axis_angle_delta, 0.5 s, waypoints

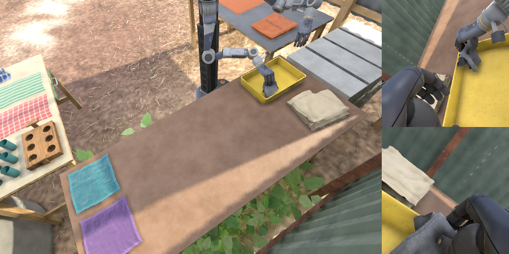R 587 -143 913, 44 -11 -89, 86 -22 45, 6, tips 18 41 122, 17 64 126, 4 61 126, -12 55 120, -28 57 109. L 569 138 1069, 3 -9 -100, -35 93 -9, 49, tips 15 -15 124, 21 -79 125, 4 -79 126, -13 -79 122, -28 -81 109. Base. Camera 971 -1166 1959, -43 32 -84, 70 71 -9

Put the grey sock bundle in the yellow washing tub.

right position: -4.2 1.1 -3.0; rotation: 0.29 0.95 -0.10 3.1; gripper: 0.0; thumb: 0.2 3.1 -1.7; index: 0.3 -2.5 -1.0; middle: 0.1 -1.2 -0.5; ring: 0.0 -0.2 -0.1; little: 0.0 0.0 0.0
left position: 0.0 0.0 0.0; gripper: 4.9; thumb: 0.0 0.0 0.0; index: 0.0 0.0 0.0; middle: 0.0 0.0 0.0; ring: 0.0 0.0 0.0; little: 0.0 0.0 0.0
base: 0.0 0.0 0.0
